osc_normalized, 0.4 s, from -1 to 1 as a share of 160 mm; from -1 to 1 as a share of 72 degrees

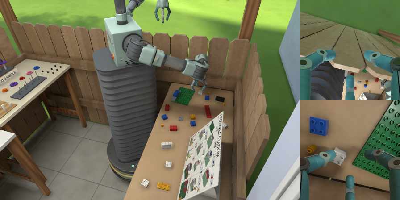R 516 -116 63, -1 0 -100, -67 74 1, 60, tips 0 -38 147, 33 19 147, -33 19 146. L 384 271 479, 0 0 -100, 99 17 0, 59, tips 0 38 147, 33 -19 147, -33 -19 147. Base. Camera -189 -1223 1014, 21 74 -64, 95 -32 -5

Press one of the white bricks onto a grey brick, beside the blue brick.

[0.182, -0.031, -0.037, -0.004, 0.005, -0.003, 0.16, 0.000, 0.000, 0.000, 0.000, 0.000, 0.000, 0.000, 0.000, 0.000, 0.000, 0.000, 0.000, 0.000, 0.000, 0.000, 0.16, 0.000, 0.000, 0.000, 0.000, 0.000, 0.000, 0.000, 0.000, 0.000, 0.000, 0.000, 0.000]
